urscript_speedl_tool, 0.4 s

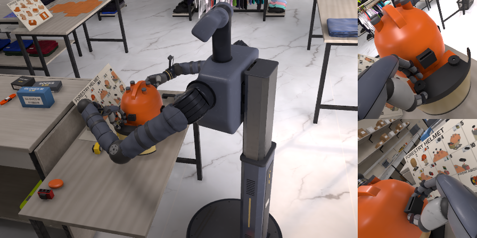R -244 939 1622, -26 18 -95, -97 0 26, 29, tips 14 24 124, 23 68 125, 5 68 125, -10 43 56, -22 42 51. L -369 965 1348, 26 97 2, -47 14 -87, 28, tips 17 -27 124, 24 -71 126, 6 -68 124, -10 -42 57, -22 -41 52. Base. Camera 1163, -5 58 81, 100 9 0

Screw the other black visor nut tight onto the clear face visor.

speedl(in_tool([0.000, 0.000, 0.000, 0.00, 0.00, 0.00]), a=5) # right
rq_move(217) # right
set_thumb([0.000, 0.000, 0.000]) # right
set_index([0.000, 0.000, 0.000]) # right
set_middle([0.000, 0.000, 0.000]) # right
set_ring([0.000, 0.000, 0.000]) # right
set_little([0.000, 0.000, 0.000]) # right
speedl(in_tool([0.003, 0.002, 0.004, 0.36, -0.25, -1.69]), a=5) # left
rq_move(177) # left
set_thumb([-0.002, 0.002, -0.001]) # left
set_index([0.000, 0.003, 0.000]) # left
set_middle([0.000, 0.000, 0.000]) # left
set_ring([0.000, 0.001, 0.004]) # left
set_little([-0.003, 0.001, 0.007]) # left
set_base([0.000, 0.000, 0.000])
